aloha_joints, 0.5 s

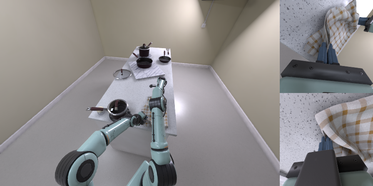R joints 36 46 -46 44 28 74 83, 310 -680 922, 3 -5 -100, -50 86 -6, 2. L joints -45 56 19 89 -13 15 -126, 244 -389 965, 0 -70 -71, -14 -70 70, 7. Torso joints 332. Camera 10 -61 1622, 48 -54 -69, -75 -67 0
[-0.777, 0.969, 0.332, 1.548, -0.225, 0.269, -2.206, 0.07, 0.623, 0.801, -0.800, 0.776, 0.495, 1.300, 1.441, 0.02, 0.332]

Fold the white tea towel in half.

[-0.546, 0.988, 0.646, 1.732, -0.268, 0.052, -2.356, 0.06, 0.622, 0.800, -0.800, 0.778, 0.495, 1.298, 1.441, 0.02, 0.332]
